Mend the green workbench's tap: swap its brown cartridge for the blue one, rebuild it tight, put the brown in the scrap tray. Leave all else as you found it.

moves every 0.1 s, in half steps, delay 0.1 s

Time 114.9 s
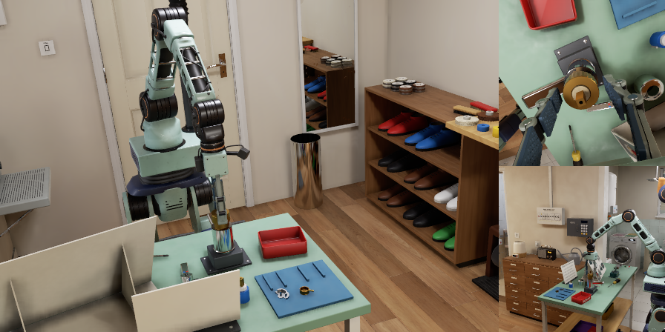C522 R466670589501600499506499400066e438551658

R500500500500614500500
R500500500500608500500
R500500500500590500500
R500500500500568500469
R500500500500538500500
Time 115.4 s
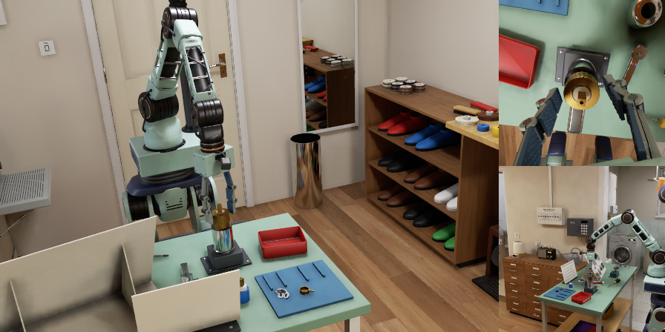C522 R466670589501600499420500441066e445552661

hold
hold
hold
hold
R500500500499494502500
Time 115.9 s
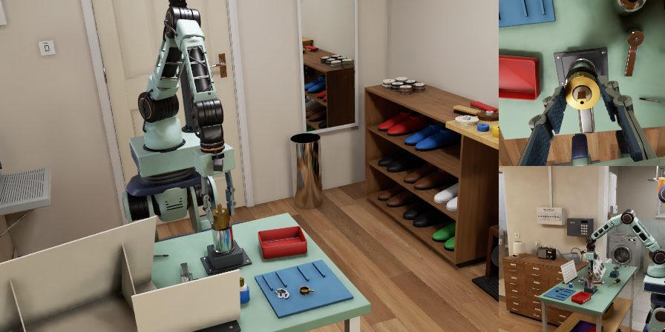C522 R466670589501600499411501455049e447552662

R500500500499474502500
R500500500499448502500
R500500500499418502500
R500500500499398502500
R500500500499388502500
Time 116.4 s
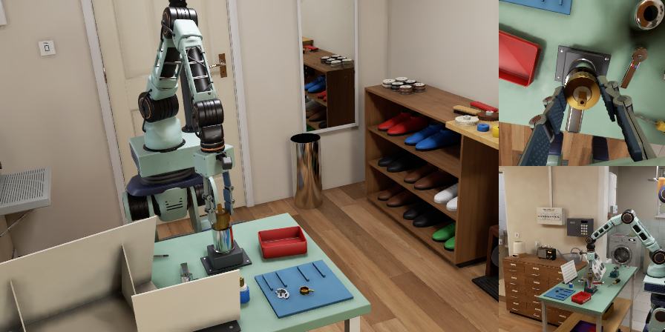C522 R466670589501600499434500425048e444552661

R498502499499388502500e467496485
R498502499499386502500
R499502497500386500500
R499502497500388500500
R499502497500386500500
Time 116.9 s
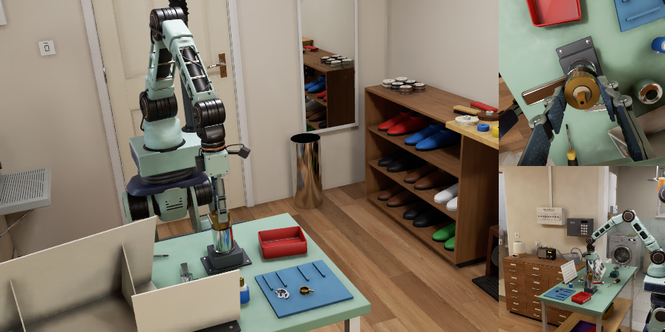C522 R466670590501600499533499406048e436551657

R499502497500386500500
R500502496500386500500
R500502496500388500500
R500502496500386500500
R502502496500388500500
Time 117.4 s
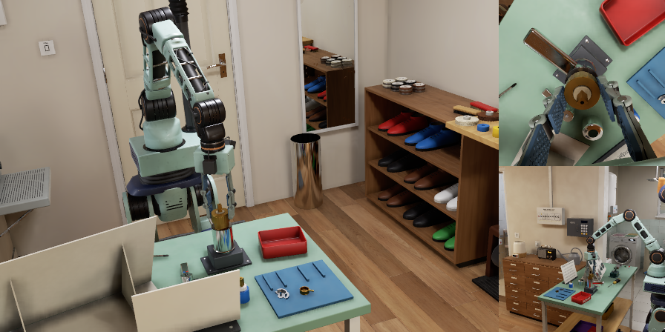C522 R466670590501600499599499483048e429551654

R502504495500388500500
R504504495500388500500
R504504495500386500500e468512479
R504504495500386500500
R505504498500386500500
